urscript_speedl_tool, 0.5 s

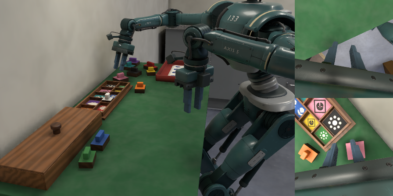R -140 401 1310, -24 94 -24, -71 0 70, 32. L 135 350 748, 0 100 1, 81 -1 59, 31. Base. Camera 490, 0 40 92, 100 0 0

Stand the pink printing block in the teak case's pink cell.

speedl(in_tool([-0.068, 0.051, 0.014, -0.03, 0.01, 0.10]), a=5) # right
rq_move(181) # right
speedl(in_tool([0.000, 0.000, 0.000, 0.00, 0.00, 0.00]), a=5) # left
rq_move(183) # left
set_base([0.000, 0.000, 0.000])
